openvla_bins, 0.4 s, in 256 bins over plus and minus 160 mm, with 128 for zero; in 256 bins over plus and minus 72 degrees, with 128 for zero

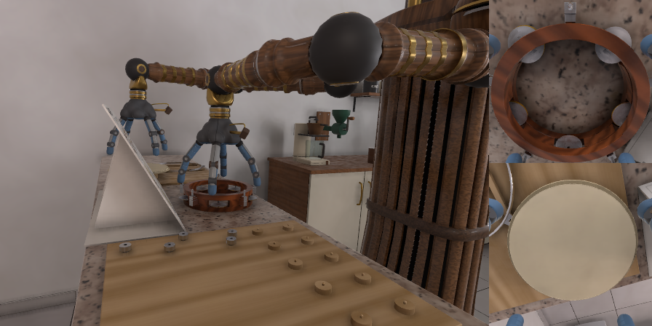R -394 -56 1079, -3 99 16, -65 10 -76, 195, tips 0 -110 179, 109 0 179, 0 109 179, -109 0 179. L -76 49 847, -3 99 16, -6 16 -99, 195, tips 0 112 178, 112 0 177, -1 -113 177, -112 0 178. Base. Camera 1121, 3 -99 -16

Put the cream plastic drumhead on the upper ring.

128 128 128 128 128 128 255 128 128 128 128 128 128 128 128 128 128 128 128 143 118 98 129 105 125 255 128 134 124 134 128 123 128 122 123 121 128 123 128 128 128
